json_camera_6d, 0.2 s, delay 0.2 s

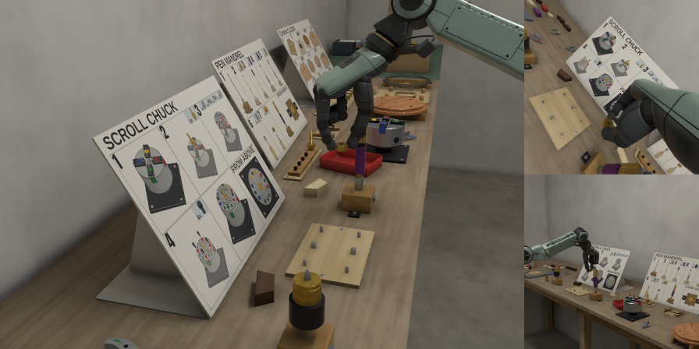R 142 -62 914, 2 92 39, -100 5 -6, 9, tips 20 36 148, 21 73 150, 8 54 76, -13 51 67. Base. Camera 468, -2 -92 -38
{"arm": {"position": [0.142, -0.062, 0.914], "rotation": [0.076, 0.385, -0.920, -0.997, 0.050, -0.062], "gripper": 0.009, "thumb": [0.020, 0.036, 0.148], "index": [0.021, 0.073, 0.150], "middle": [0.008, 0.054, 0.076], "ring": [-0.013, 0.051, 0.067]}, "base": [0.000, 0.000, 0.000]}

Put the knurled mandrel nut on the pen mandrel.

{"arm": {"position": [0.156, -0.117, 0.924], "rotation": [0.366, 0.344, -0.865, -0.930, 0.161, -0.329], "gripper": 0.000, "thumb": [0.021, 0.047, 0.145], "index": [0.023, 0.062, 0.146], "middle": [0.008, 0.053, 0.076], "ring": [-0.013, 0.051, 0.068]}, "base": [0.000, 0.000, 0.000]}
